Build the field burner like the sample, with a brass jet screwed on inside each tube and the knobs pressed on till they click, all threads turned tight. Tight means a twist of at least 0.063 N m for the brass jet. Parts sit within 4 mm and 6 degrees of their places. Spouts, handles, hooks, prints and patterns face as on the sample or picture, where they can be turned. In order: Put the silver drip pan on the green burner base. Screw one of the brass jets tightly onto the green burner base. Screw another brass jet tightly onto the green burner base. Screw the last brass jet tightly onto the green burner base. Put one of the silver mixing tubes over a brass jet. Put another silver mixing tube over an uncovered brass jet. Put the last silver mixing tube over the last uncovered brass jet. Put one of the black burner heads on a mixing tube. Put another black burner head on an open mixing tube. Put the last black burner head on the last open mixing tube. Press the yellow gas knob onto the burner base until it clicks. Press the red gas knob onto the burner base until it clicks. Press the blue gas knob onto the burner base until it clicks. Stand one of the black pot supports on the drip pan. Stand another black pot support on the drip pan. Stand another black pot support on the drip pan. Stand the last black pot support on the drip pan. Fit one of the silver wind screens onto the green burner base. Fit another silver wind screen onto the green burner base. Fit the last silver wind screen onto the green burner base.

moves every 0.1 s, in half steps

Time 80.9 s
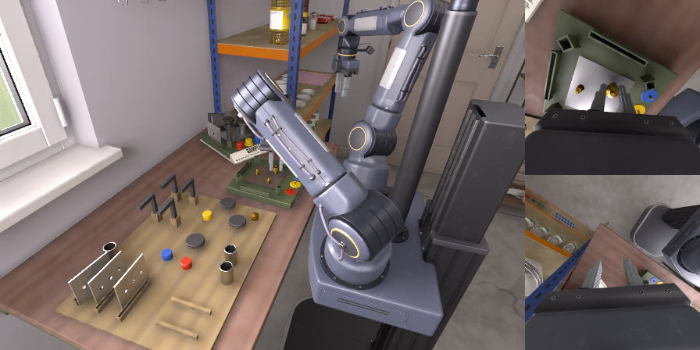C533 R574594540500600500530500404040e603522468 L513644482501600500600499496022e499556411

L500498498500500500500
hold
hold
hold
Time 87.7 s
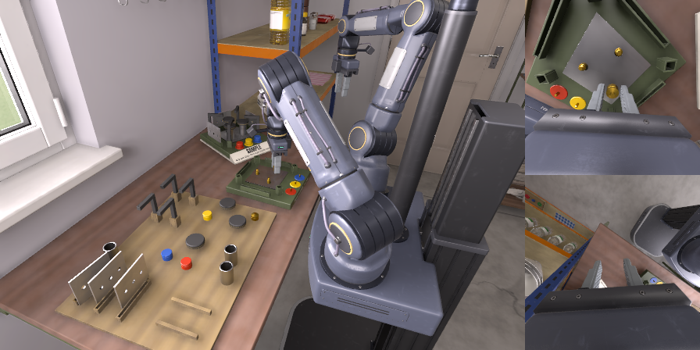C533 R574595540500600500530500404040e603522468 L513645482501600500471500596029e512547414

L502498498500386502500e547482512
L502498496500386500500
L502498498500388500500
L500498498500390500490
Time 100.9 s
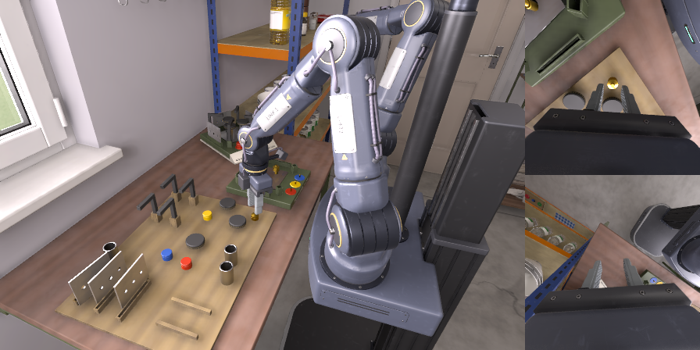C533 R574595540500600500530500404040e603522468 L496644427500600500548500412032e537526395

L502502500
hold
L500500498
hold
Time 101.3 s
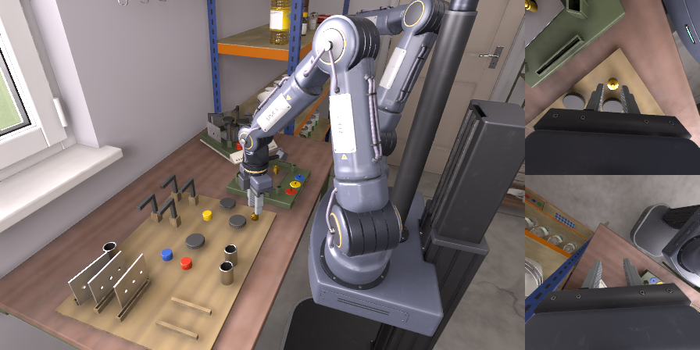C533 R574595540500600500530500404040e603522468 L497644427500600500548500412032e537526396

hold
hold
L500512496
L500524496
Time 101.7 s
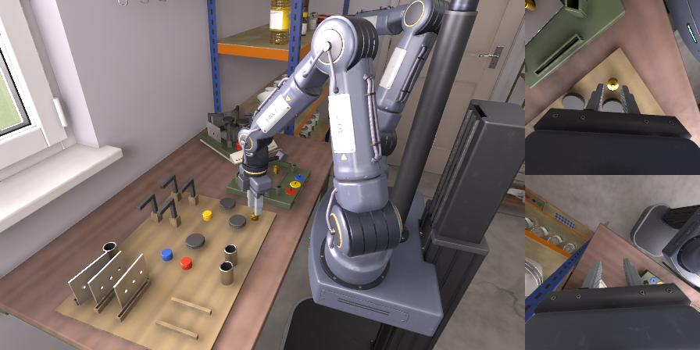C533 R574594540500600500530500404040e603522468 L496646427500600500548500412032e536526396

L500532496
L500530498
L502522498
L502512498
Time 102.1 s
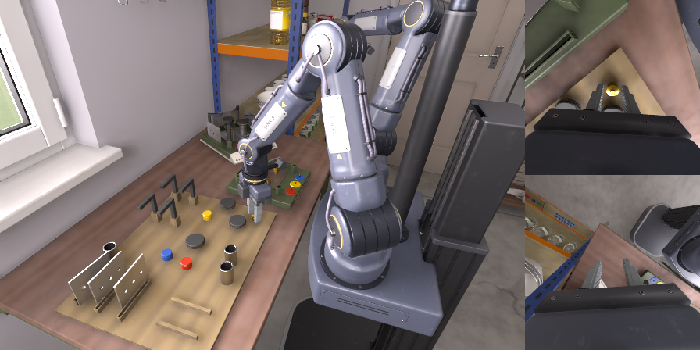C533 R574595540500600500530500404040e603522468 L496651427500600500548500412032e533529400

hold
hold
L502500498
L500500498500500500468
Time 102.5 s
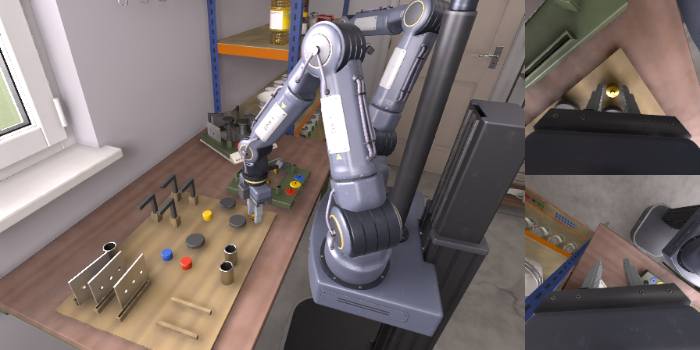C533 R574594540500600500530500404040e603522468 L496652427500600500548500412032e533529400

hold
hold
hold
hold
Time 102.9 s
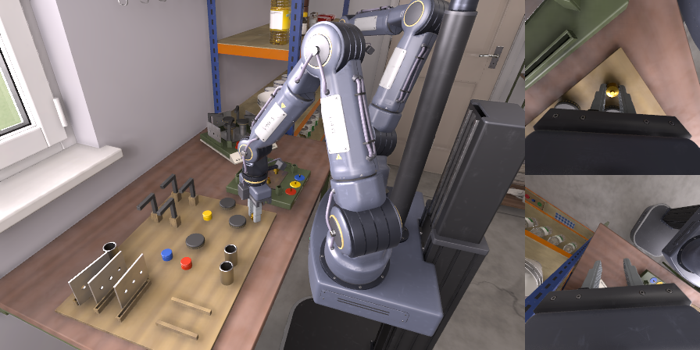C533 R574595540500600500530500404040e603522468 L496652427500600500548500412022e532529401

hold
hold
hold
L502490498
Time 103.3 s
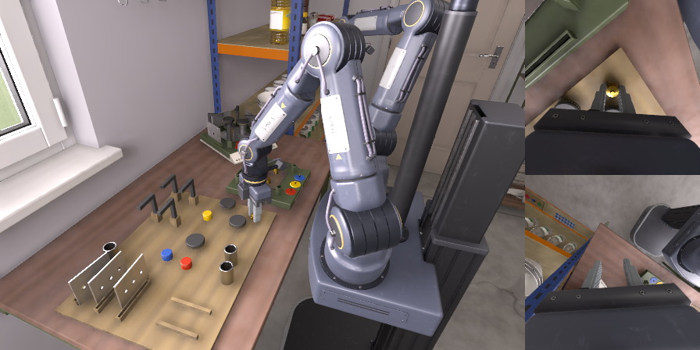C533 R574595540500600500530500404040e603522468 L496652427500600500548500412021e532529401

L502474498500498500500
L502458508500490500500
L503448524500480500500
L502452550500472500500
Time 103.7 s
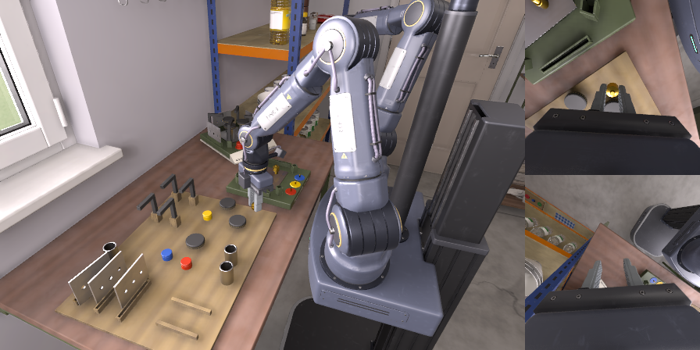C533 R574594540500600500530500404040e603522468 L496643430500600500556500417021e537527398

L501468576500470500500
L502480596500468500500
L503484602502468500500
L505484604502466500500
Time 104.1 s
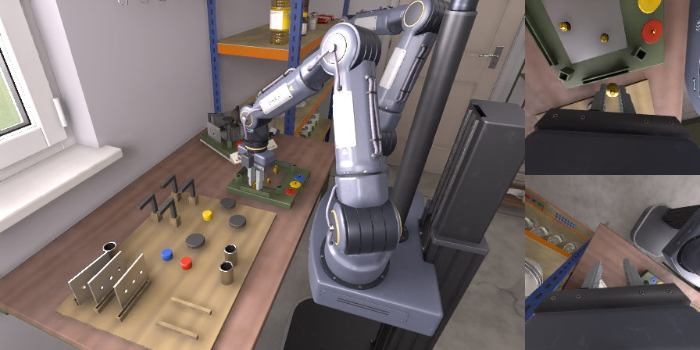C533 R574595540500600500530500404040e603522468 L496639451500600499574500433021e542531408

L505484602502468500500
L505484604502468500500
L502484600502468500500
L502492584502472500500
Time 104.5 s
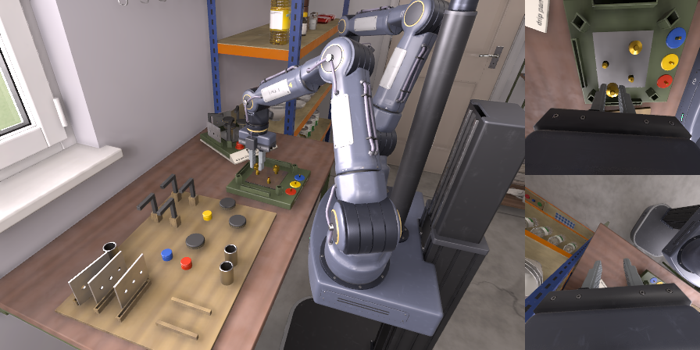C533 R574595540500600500530500404040e603522468 L497635473500600500588500452021e545540421

L503504560500476500500
L502514536500482500500
L501516514502488500500
L500512502
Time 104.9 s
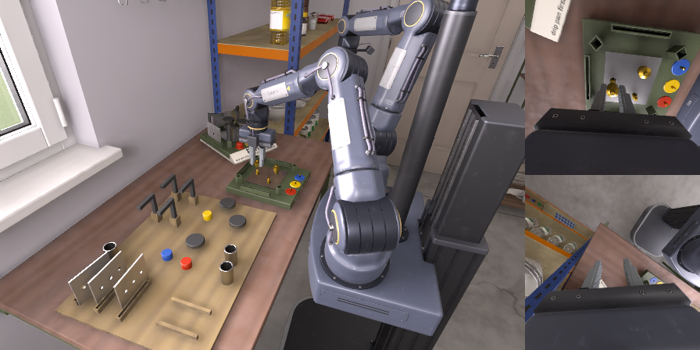C533 R574595540500600500530500404040e603522468 L497638480500600500593500463021e544546428

L500508498
L502506498
L502504498
hold
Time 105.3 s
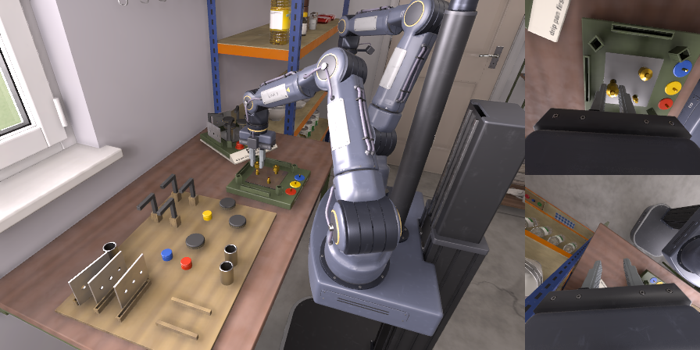C533 R574595540500600500530500404040e603522468 L497640480500600500593500463021e544546428

L500500496
hold
hold
L502498498
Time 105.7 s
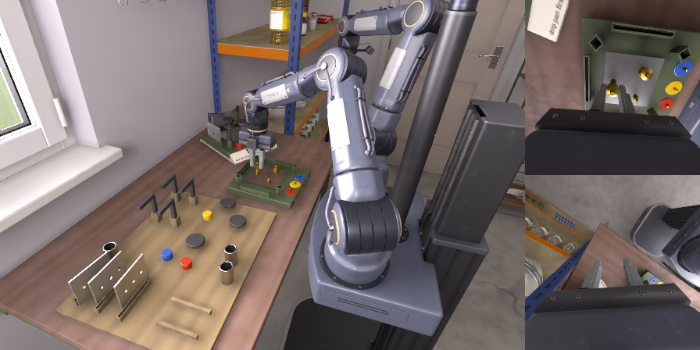C533 R574595540500600500530500404040e603522468 L497640480500600500593500463021e544546428

hold
hold
L502502498
L502506498
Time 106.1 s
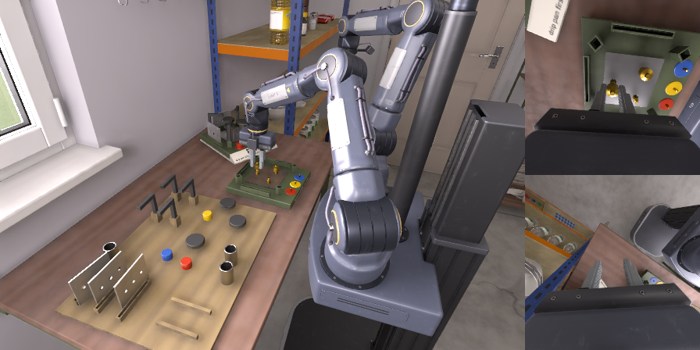C533 R574595540500600500530500404040e603522468 L497640480500600500593500463021e544546428

L502510498
L500510496500500502500
L500510496
L502508498
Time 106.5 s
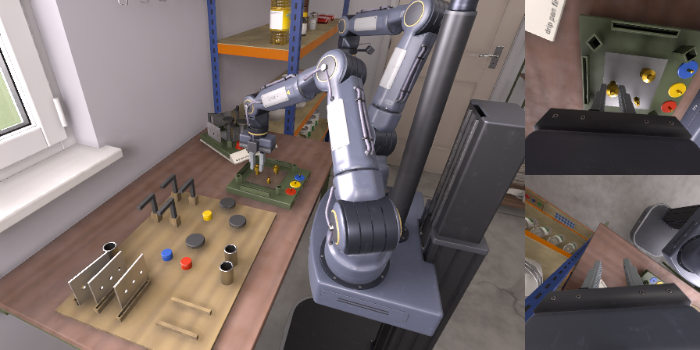C533 R574595540500600500530500404040e603522468 L497643480500600500593500463021e544547429

hold
hold
L502502498500512500500
L502502498500532500500
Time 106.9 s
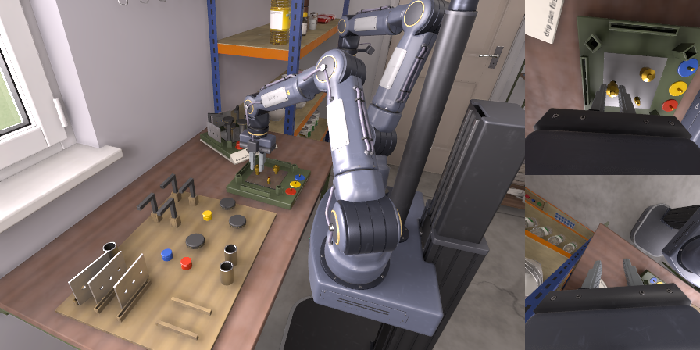C533 R574595540500600500530500404040e603522468 L497643480500600500590500457021e544547429

L502502498500566500500
L502504498500596500500e473492489
L502504498500612500500
L502504498500612500500
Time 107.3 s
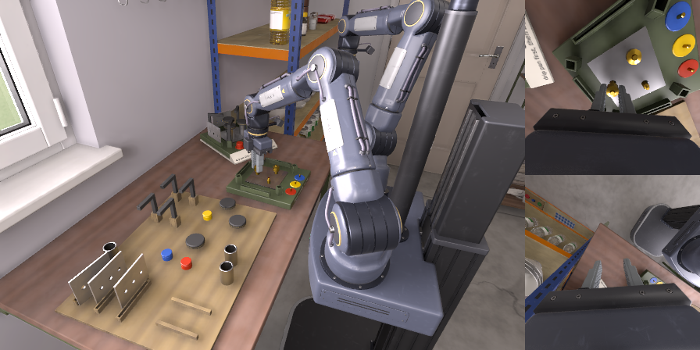C533 R574595540500600500530500404040e603522468 L497643480499600500543500410021e539545426

L502502498500614500500
L502502498500614500500
L502502498500616500500
L502502498500614500500
